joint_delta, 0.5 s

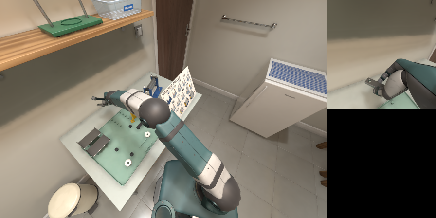R joints -62 53 69 9 54, 404 710 207, -25 57 -79, 93 36 -3, 6, tips 15 32 125, 16 60 126, 7 45 62. Torso joints 660. Base. Camera 13 189 803, 59 13 -80, 21 -98 0

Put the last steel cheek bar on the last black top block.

R539485537475494494t501511497i502488496m500500500 B500500499
